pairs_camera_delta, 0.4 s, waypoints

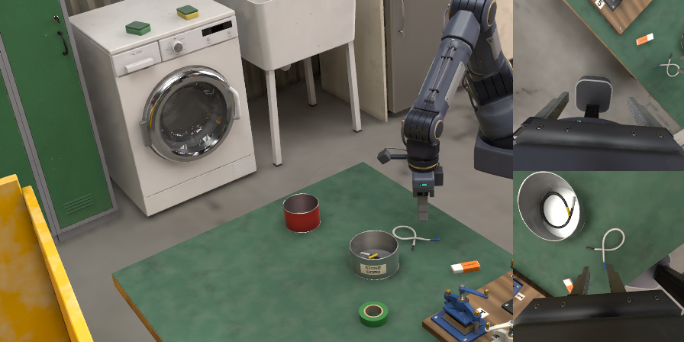R 388 94 1841, 10 86 50, 14 -51 85, 32. L 654 -56 1723, 12 85 52, -93 -8 35, 110. Camera 1177, -12 -85 -52

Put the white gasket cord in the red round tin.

R: position x=+33 y=+23 z=+26 rotation rx=+1.5 ry=-0.5 rz=-1.5 | L: position x=+0 y=+0 z=+0 rotation rx=-0.1 ry=+0.0 rz=+0.1
